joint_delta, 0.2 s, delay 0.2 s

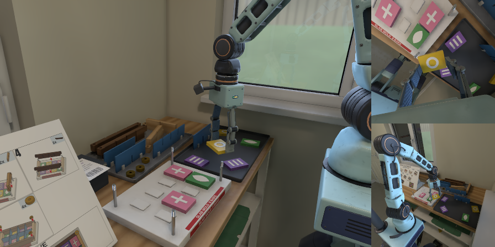R joints -17 10 -23 128 5 43 -63, 383 -30 911, 0 -1 -100, 81 -59 1, 73. Torso joints 301. Base. Camera 128 668 1237, 45 -82 -35, -87 -49 2

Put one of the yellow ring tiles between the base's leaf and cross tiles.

R396501556444492545419494 B500500500
